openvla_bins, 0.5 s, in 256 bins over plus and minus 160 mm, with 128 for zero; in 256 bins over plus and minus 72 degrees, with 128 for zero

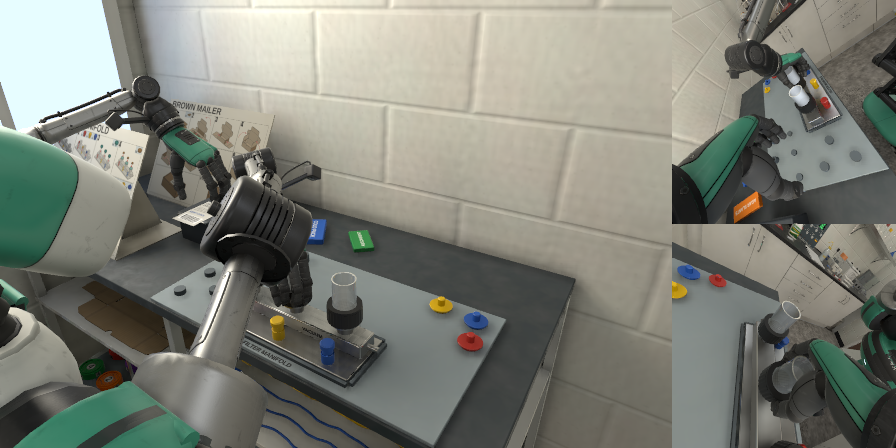R -74 111 823, 4 89 46, 44 40 -81, 51, tips 10 14 124, 22 81 126, 3 79 125, -13 74 122, -28 89 109. L -277 -55 954, 3 89 46, -91 -17 38, 70, tips 15 -4 125, 21 -89 125, 4 -90 126, -13 -90 122, -27 -90 109. Base. Camera 564, -2 -89 -45

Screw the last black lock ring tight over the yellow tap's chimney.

128 128 128 128 128 128 148 116 108 131 130 143 130 128 136 130 128 130 128 128 129 127 128 128 128 128 128 128 185 128 128 128 128 128 128 128 128 128 128 128 128 128 128 128 128 128 128
